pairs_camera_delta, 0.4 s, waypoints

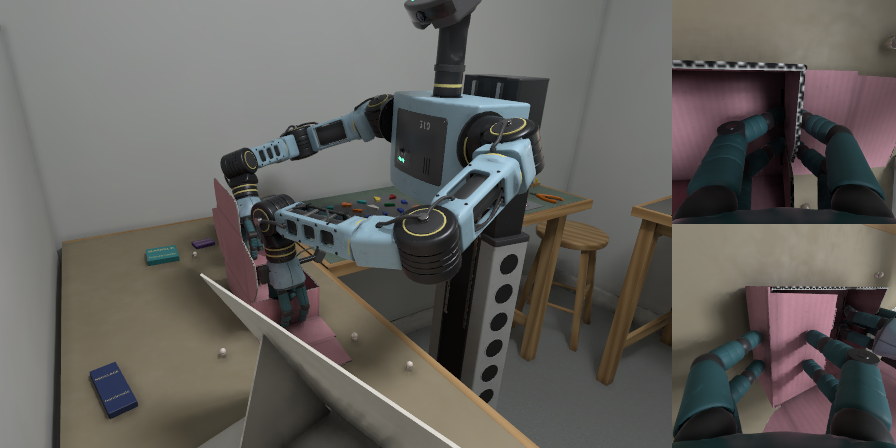R -184 70 1024, 22 97 -9, 42 -18 -89, 44, tips 19 -30 131, 19 30 131, -19 29 131, -19 -31 131. L -91 189 885, 11 93 34, 46 25 -85, 0, tips 19 9 131, 19 -4 129, -19 -5 128, -19 9 130. Base. Camera 521, 1 -93 -37

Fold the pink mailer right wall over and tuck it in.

R: position x=+0 y=+27 z=+3 rotation rx=+22.9 ry=-4.3 rz=+11.3 grip=+1 thumb thumb_x=+0 thumb_y=-1 thumb_z=+0 index index_x=+0 index_y=+0 index_z=+1 middle middle_x=+0 middle_y=+0 middle_z=+0 ring ring_x=+0 ring_y=+0 ring_z=+0 | L: position x=-2 y=+9 z=+2 rotation rx=+1.1 ry=+0.3 rz=-0.9 thumb thumb_x=+0 thumb_y=-10 thumb_z=-5 index index_x=+0 index_y=+11 index_z=-6 middle middle_x=+0 middle_y=+12 middle_z=-6 ring ring_x=+0 ring_y=-17 ring_z=-7 | base forward=+0 left=+0 turn_left=+0.0
